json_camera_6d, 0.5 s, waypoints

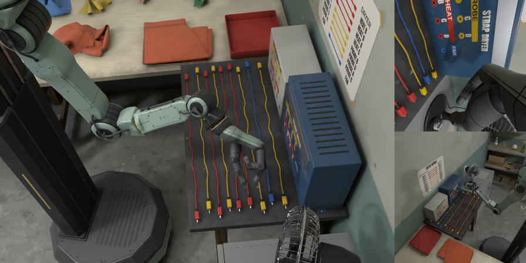R 156 136 1227, 9 99 6, 100 -9 -1, 8, tips 20 37 149, 21 75 150, 8 52 89, -13 49 79. Base. Camera 1222, -7 -59 -80
{"arm": {"position": [0.156, 0.136, 1.227], "rotation": [0.005, -0.056, 0.998, 0.996, -0.087, -0.010], "gripper": 0.008, "thumb": [0.020, 0.037, 0.149], "index": [0.021, 0.075, 0.150], "middle": [0.008, 0.052, 0.089], "ring": [-0.013, 0.049, 0.079]}, "base": [0.000, 0.000, 0.000]}

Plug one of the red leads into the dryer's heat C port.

{"arm": {"position": [0.165, 0.199, 1.311], "rotation": [0.005, -0.056, 0.998, 0.996, -0.087, -0.010], "gripper": 0.007, "thumb": [0.020, 0.037, 0.149], "index": [0.021, 0.075, 0.151], "middle": [0.008, 0.052, 0.089], "ring": [-0.013, 0.049, 0.080]}, "base": [0.000, 0.000, 0.000]}
